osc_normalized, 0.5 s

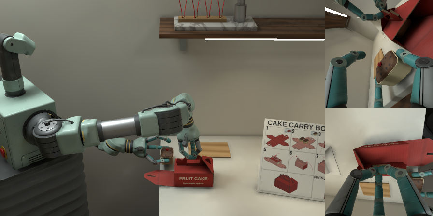R 594 -287 125, 12 -15 -98, -16 97 -17, 0, tips 0 -6 145, 7 2 144, -9 5 145. L 586 -131 77, 76 -65 -7, -59 -63 -50, 83, tips 0 53 147, 37 -22 146, -45 -27 147. Base. Camera -366 -1282 1102, 55 68 -48, 78 -63 0

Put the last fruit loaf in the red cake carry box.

[0.000, 0.000, 0.000, 0.000, 0.000, 0.000, 0.92, 0.000, 0.000, 0.000, 0.000, 0.000, 0.000, 0.000, 0.000, 0.000, -0.295, -0.312, -0.005, -0.005, -0.008, -0.025, 0.01, 0.000, 0.010, 0.000, 0.015, -0.008, 0.000, -0.016, -0.010, -0.006, 0.000, 0.000, 0.000]
